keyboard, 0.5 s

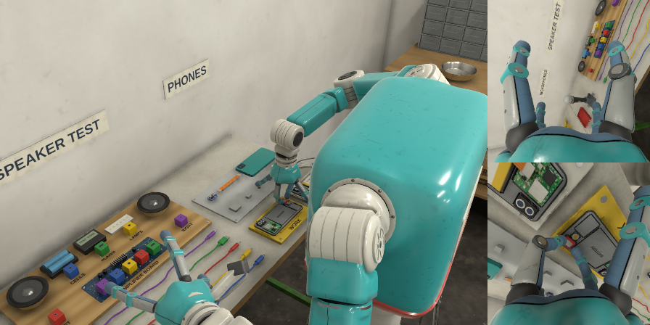R 101 878 1103, -1 100 1, -60 1 -80, 14, tips 0 -13 123, 96 0 109, 0 14 123, -93 0 111. L -134 553 495, -55 30 78, 82 38 44, 126, tips 0 73 123, 73 0 123, 0 -73 123, -73 0 123. Base. Camera 902, -1 56 83, 100 2 0

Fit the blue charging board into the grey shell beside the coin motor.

R> a25 r22 w4 q9 z10 thumb 0 -5 0 middle 0 6 0 ring 2 0 2
